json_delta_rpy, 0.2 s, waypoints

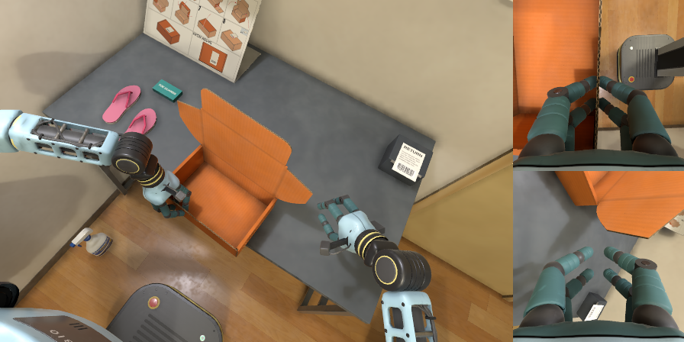R 569 -225 941, 46 56 -69, 43 54 72, 14, tips 19 -14 131, 19 15 131, -19 15 131, -19 -15 131. L 403 108 825, -1 -37 -93, -100 5 0, 0, tips 19 5 130, 19 -7 130, -19 -8 130, -19 5 131. Base. Camera 266 -131 1564, 42 15 -90, 52 -85 11

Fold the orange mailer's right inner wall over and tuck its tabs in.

{"right": {"position": {"x": 1.8, "y": 0.0, "z": -1.4}, "rotation": {"roll": 0.0, "pitch": 0.1, "yaw": 0.0}, "thumb": {"thumb_x": 0.0, "thumb_y": -0.2, "thumb_z": 0.1}, "index": {"index_x": 0.0, "index_y": -0.6, "index_z": -0.1}, "middle": {"middle_x": 0.0, "middle_y": -0.1, "middle_z": 0.1}, "ring": {"ring_x": 0.0, "ring_y": -0.4, "ring_z": 0.1}}, "left": {"position": {"x": 1.7, "y": 0.0, "z": -0.7}, "rotation": {"roll": -0.1, "pitch": 0.2, "yaw": 0.0}, "thumb": {"thumb_x": 0.0, "thumb_y": -25.9, "thumb_z": -17.8}, "index": {"index_x": 0.0, "index_y": 41.0, "index_z": -39.0}, "middle": {"middle_x": 0.0, "middle_y": 35.3, "middle_z": -26.2}, "ring": {"ring_x": 0.0, "ring_y": -37.0, "ring_z": -30.0}}, "base": {"forward": 28.0, "left": 0.0, "turn_left": 0.1}}
